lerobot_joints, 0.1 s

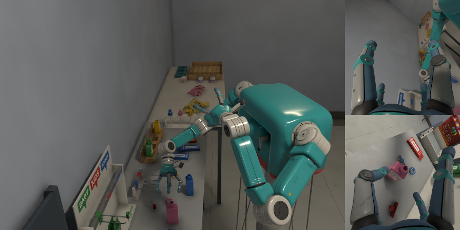R joints 40 25 -39 77 78 -59 38, 521 -52 961, 14 73 -66, 99 -16 4, 76, tips 0 -45 123, 92 0 112, 0 44 123, -96 0 109. L joints 52 41 -7 126 -74 58 -110, 348 69 1419, 3 -100 -7, -97 -1 -22, 126, tips 0 73 123, 73 0 123, 0 -73 123, -73 0 123. Torso joints 589. Base. Camera 756 1182 1956, -19 -88 -43, -97 24 -5
{"right_j1.pos": 39.9, "right_j2.pos": 25.3, "right_j3.pos": -38.7, "right_j4.pos": 77.2, "right_j5.pos": 78.5, "right_j6.pos": -58.5, "right_j7.pos": 38.0, "right_grip.pos": 60, "right_thumb_x.pos": 0.0, "right_thumb_y.pos": -44.5, "right_thumb_z.pos": 123.0, "right_index_x.pos": 92.3, "right_index_y.pos": 0.0, "right_index_z.pos": 112.0, "right_middle_x.pos": 0.0, "right_middle_y.pos": 44.5, "right_middle_z.pos": 123.4, "right_ring_x.pos": -95.8, "right_ring_y.pos": 0.0, "right_ring_z.pos": 109.0, "left_j1.pos": 51.9, "left_j2.pos": 40.9, "left_j3.pos": -6.8, "left_j4.pos": 125.5, "left_j5.pos": -73.8, "left_j6.pos": 58.0, "left_j7.pos": -109.6, "left_grip.pos": 100, "left_thumb_x.pos": 0.0, "left_thumb_y.pos": 72.7, "left_thumb_z.pos": 123.1, "left_index_x.pos": 72.8, "left_index_y.pos": 0.0, "left_index_z.pos": 123.1, "left_middle_x.pos": 0.0, "left_middle_y.pos": -72.8, "left_middle_z.pos": 123.1, "left_ring_x.pos": -72.8, "left_ring_y.pos": 0.0, "left_ring_z.pos": 123.1, "t1.pos": 588.8, "forward.pos": 0.0, "left.pos": 0.0, "turn_left.pos": 0.0}

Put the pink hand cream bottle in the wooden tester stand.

{"right_j1.pos": 40.2, "right_j2.pos": 24.0, "right_j3.pos": -38.8, "right_j4.pos": 74.9, "right_j5.pos": 79.0, "right_j6.pos": -58.6, "right_j7.pos": 37.6, "right_grip.pos": 60, "right_thumb_x.pos": 0.0, "right_thumb_y.pos": -44.7, "right_thumb_z.pos": 123.0, "right_index_x.pos": 96.1, "right_index_y.pos": 0.0, "right_index_z.pos": 108.1, "right_middle_x.pos": 0.0, "right_middle_y.pos": 44.3, "right_middle_z.pos": 123.4, "right_ring_x.pos": -95.9, "right_ring_y.pos": 0.0, "right_ring_z.pos": 109.4, "left_j1.pos": 51.9, "left_j2.pos": 40.8, "left_j3.pos": -6.7, "left_j4.pos": 125.5, "left_j5.pos": -73.8, "left_j6.pos": 58.0, "left_j7.pos": -109.6, "left_grip.pos": 100, "left_thumb_x.pos": 0.0, "left_thumb_y.pos": 72.7, "left_thumb_z.pos": 123.1, "left_index_x.pos": 72.8, "left_index_y.pos": 0.0, "left_index_z.pos": 123.1, "left_middle_x.pos": 0.0, "left_middle_y.pos": -72.8, "left_middle_z.pos": 123.1, "left_ring_x.pos": -72.8, "left_ring_y.pos": 0.0, "left_ring_z.pos": 123.1, "t1.pos": 588.8, "forward.pos": 0.0, "left.pos": 0.0, "turn_left.pos": 0.0}
